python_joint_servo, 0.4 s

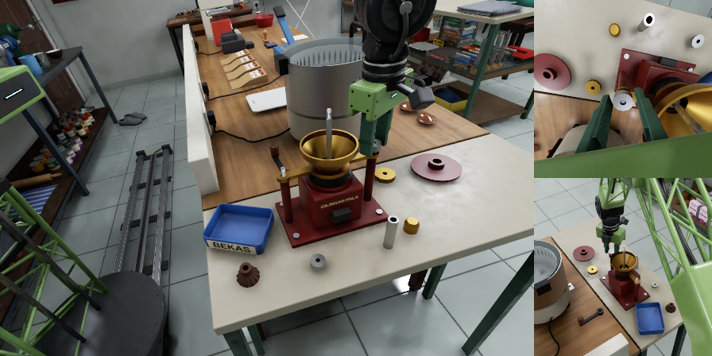R joints 2 59 90 0 32 -132, 950 -25 143, -1 0 -100, -76 -64 0, 36. Torso joints 875. Base. Camera 788 -480 461, -8 78 -62, 99 0 -13
arm.servo_j([0.028, 1.024, 1.573, 0.000, 0.550, -2.300])
arm.gripper.move(0.036)
torso.move(0.875)
base.move(0.000, 0.000, 0.000)

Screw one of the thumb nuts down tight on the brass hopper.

arm.servo_j([0.029, 1.023, 1.577, 0.006, 0.542, -2.913])
arm.gripper.move(0.020)
